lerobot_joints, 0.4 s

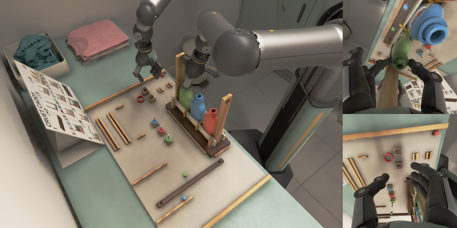R joints 96 10 -123 67 -61 17 -60, 629 -96 153, 1 1 -100, -86 -50 -1, 49, tips 0 -34 145, 23 32 147, 0 33 146, -23 33 146. L joints 100 18 -111 117 -64 -12 68, 463 17 206, 21 -12 -97, 48 88 0, 34, tips 0 27 145, 23 -84 142, 0 -25 147, -23 -84 142. Torso joints 844. Base. Camera 569 718 949, -3 -60 -80, -100 7 -1
{"right_j1.pos": 96.0, "right_j2.pos": 9.5, "right_j3.pos": -123.2, "right_j4.pos": 66.8, "right_j5.pos": -61.2, "right_j6.pos": 17.5, "right_j7.pos": -60.1, "right_grip.pos": 39, "right_thumb_x.pos": 0.0, "right_thumb_y.pos": -33.8, "right_thumb_z.pos": 144.8, "right_index_x.pos": 23.0, "right_index_y.pos": 32.2, "right_index_z.pos": 146.7, "right_middle_x.pos": 0.0, "right_middle_y.pos": 32.8, "right_middle_z.pos": 146.3, "right_ring_x.pos": -23.0, "right_ring_y.pos": 32.6, "right_ring_z.pos": 146.4, "left_j1.pos": 100.3, "left_j2.pos": 18.2, "left_j3.pos": -111.3, "left_j4.pos": 116.6, "left_j5.pos": -64.2, "left_j6.pos": -12.5, "left_j7.pos": 67.7, "left_grip.pos": 27, "left_thumb_x.pos": 0.0, "left_thumb_y.pos": 26.9, "left_thumb_z.pos": 145.1, "left_index_x.pos": 23.0, "left_index_y.pos": -83.8, "left_index_z.pos": 142.4, "left_middle_x.pos": 0.0, "left_middle_y.pos": -25.3, "left_middle_z.pos": 146.7, "left_ring_x.pos": -23.0, "left_ring_y.pos": -83.6, "left_ring_z.pos": 141.9, "t1.pos": 844.2, "forward.pos": 0.0, "left.pos": 0.0, "turn_left.pos": 0.0}

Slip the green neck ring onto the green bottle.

{"right_j1.pos": 96.0, "right_j2.pos": 9.5, "right_j3.pos": -123.2, "right_j4.pos": 66.7, "right_j5.pos": -61.2, "right_j6.pos": 17.5, "right_j7.pos": -60.1, "right_grip.pos": 41, "right_thumb_x.pos": 0.0, "right_thumb_y.pos": -37.0, "right_thumb_z.pos": 145.8, "right_index_x.pos": 23.0, "right_index_y.pos": 37.7, "right_index_z.pos": 147.7, "right_middle_x.pos": 0.0, "right_middle_y.pos": 35.9, "right_middle_z.pos": 147.4, "right_ring_x.pos": -23.0, "right_ring_y.pos": 38.2, "right_ring_z.pos": 147.4, "left_j1.pos": 99.9, "left_j2.pos": 18.1, "left_j3.pos": -111.5, "left_j4.pos": 116.3, "left_j5.pos": -63.9, "left_j6.pos": -12.9, "left_j7.pos": 67.4, "left_grip.pos": 15, "left_thumb_x.pos": 0.0, "left_thumb_y.pos": 21.4, "left_thumb_z.pos": 143.8, "left_index_x.pos": 23.0, "left_index_y.pos": -83.7, "left_index_z.pos": 142.5, "left_middle_x.pos": 0.0, "left_middle_y.pos": -17.7, "left_middle_z.pos": 144.6, "left_ring_x.pos": -23.0, "left_ring_y.pos": -83.7, "left_ring_z.pos": 141.8, "t1.pos": 844.2, "forward.pos": 0.0, "left.pos": 0.0, "turn_left.pos": 0.0}
